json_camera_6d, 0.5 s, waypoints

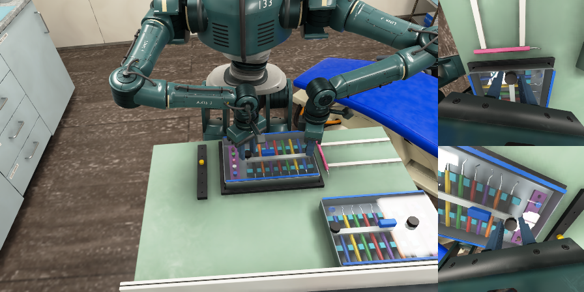R 87 20 984, 8 69 72, -81 47 -35, 32. L 279 4 977, 8 68 73, -25 72 -65, 32. Base. Camera 1647, -8 -69 -72
{"right": {"position": [0.087, 0.020, 0.984], "rotation": [0.577, 0.555, -0.599, -0.812, 0.466, -0.350], "gripper": 0.032}, "left": {"position": [0.279, 0.004, 0.977], "rotation": [0.964, 0.132, -0.229, -0.253, 0.719, -0.648], "gripper": 0.032}, "base": [0.000, 0.000, 0.000]}

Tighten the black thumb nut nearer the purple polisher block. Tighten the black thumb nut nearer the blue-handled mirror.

{"right": {"position": [0.088, 0.020, 0.984], "rotation": [0.577, 0.555, -0.599, -0.813, 0.466, -0.350], "gripper": 0.002}, "left": {"position": [0.279, 0.004, 0.978], "rotation": [0.964, 0.133, -0.230, -0.254, 0.719, -0.648], "gripper": 0.001}, "base": [0.000, 0.000, 0.000]}
